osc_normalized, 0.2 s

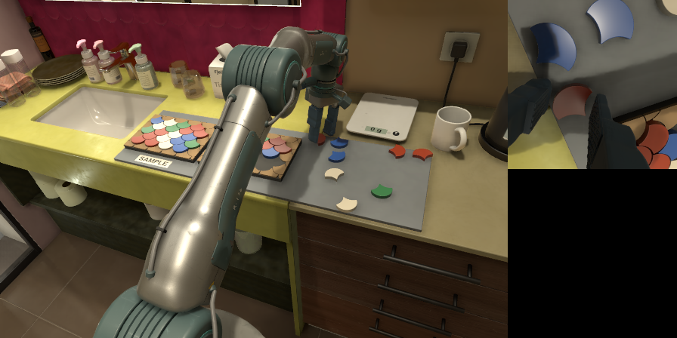R 723 4 857, -15 10 -98, -83 52 18, 44. Base. Camera -76 -242 1500, 65 37 -67, 40 -91 -12

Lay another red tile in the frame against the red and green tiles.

[0.002, -0.003, -0.039, 0.000, 0.000, 0.000, 0.02, 0.000, 0.000, 0.000]
